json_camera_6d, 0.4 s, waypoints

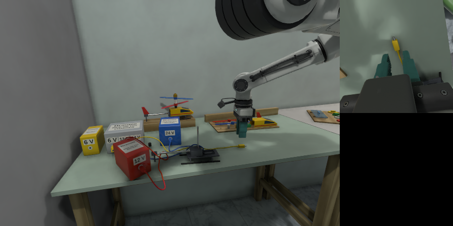R 314 90 706, 6 96 27, -11 28 -95, 25. Base. Camera 369, -6 -96 -28
{"arm": {"position": [0.314, 0.090, 0.706], "rotation": [0.992, -0.029, -0.120, -0.107, 0.280, -0.954], "gripper": 0.025}, "base": [0.000, 0.000, 0.000]}

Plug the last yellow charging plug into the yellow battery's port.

{"arm": {"position": [0.316, 0.141, 0.721], "rotation": [0.998, -0.059, -0.035, -0.017, 0.277, -0.961], "gripper": 0.025}, "base": [0.000, 0.000, 0.000]}
